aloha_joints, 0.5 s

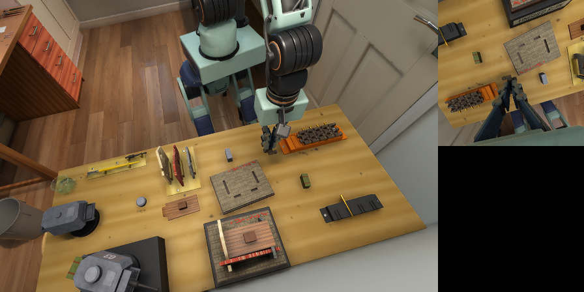R joints 2 19 -4 118 1 43 9, 443 -38 121, 0 0 -100, -26 -96 0, 7. Torso joints 349. Base. Camera 677 -258 619, -49 15 -86, 42 90 -8
[0.031, 0.334, -0.066, 2.055, 0.025, 0.751, 0.156, 0.05, 0.349, 0.000, 0.000, 0.000]

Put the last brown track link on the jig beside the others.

[-0.177, 0.378, -0.005, 2.095, -0.003, 0.664, 0.385, 0.00, 0.349, 0.000, 0.000, 0.000]
